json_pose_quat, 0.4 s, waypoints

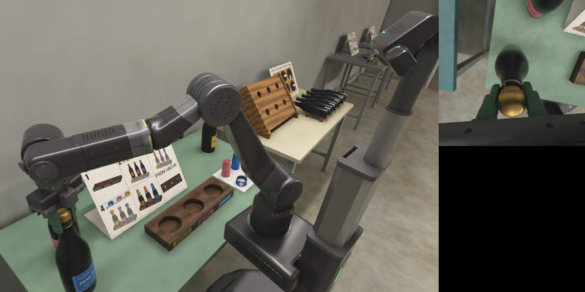R 307 586 1057, 0 1 -100, 42 -91 -1, 34. Base. Camera -273 687 1609, 57 -63 -52, -70 -71 9
{"arm": {"position": [0.307, 0.586, 1.057], "rotation": [0.005, -0.976, -0.217, 0.000], "gripper": 0.034}, "base": [0.000, 0.000, 0.000]}

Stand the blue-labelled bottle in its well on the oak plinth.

{"arm": {"position": [0.332, 0.429, 1.089], "rotation": [-0.001, -0.984, -0.176, 0.003], "gripper": 0.000}}
